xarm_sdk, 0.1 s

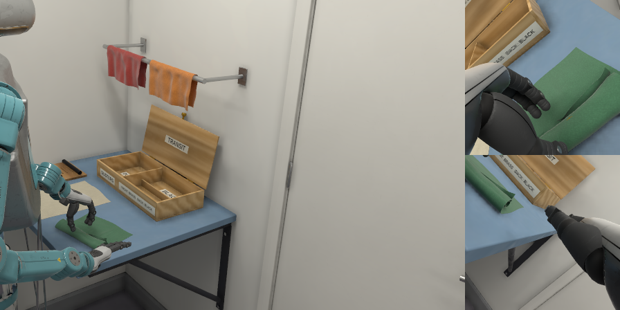R 296 -174 801, 34 22 -92, 76 50 40, 30, tips 55 104 74, 26 143 97, 4 154 102. L 280 50 851, 1 0 -100, -92 -40 -1, 44, tips 15 -17 124, 21 -76 125, 4 -77 126. Base. Camera -52 -1382 1675, 49 80 -36, 87 -49 9
right.set_servo_cartesian([296.4, -174.2, 801.4, 156.3, 0.3, 123.2])
right.set_gripper_position(262)
right.move_thumb(55.3, 104.0, 74.4)
right.move_index(26.5, 143.5, 97.1)
right.move_middle(4.3, 153.7, 101.7)
left.set_servo_cartesian([279.7, 50.2, 851.2, -179.7, -0.4, -66.5])
left.set_gripper_position(392)
left.move_thumb(15.1, -17.2, 124.4)
left.move_index(21.1, -76.3, 125.5)
left.move_middle(4.1, -76.7, 125.6)
base.move(0.0, 0.0, 0.0)

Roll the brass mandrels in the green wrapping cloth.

right.set_servo_cartesian([296.5, -174.1, 801.4, 156.3, 0.3, 123.2])
right.set_gripper_position(264)
right.move_thumb(55.1, 103.8, 75.0)
right.move_index(26.4, 143.4, 97.1)
right.move_middle(4.4, 153.2, 102.6)
left.set_servo_cartesian([279.2, 58.5, 863.2, -179.0, -0.2, -71.0])
left.set_gripper_position(396)
left.move_thumb(14.9, -17.0, 124.4)
left.move_index(21.2, -76.2, 125.5)
left.move_middle(4.1, -77.1, 125.5)
